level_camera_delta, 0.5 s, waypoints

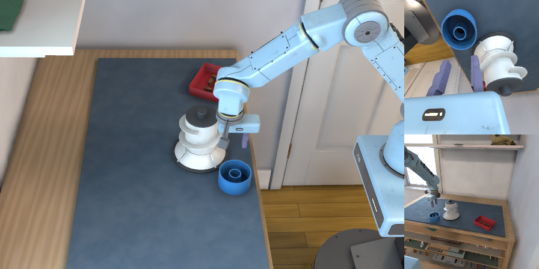R 103 1000 1022, 0 100 0, -100 0 -3, 40. Base. Camera 1158, 3 69 72, 100 -4 0

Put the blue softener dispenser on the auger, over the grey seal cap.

R509581488500492499500 B500500500
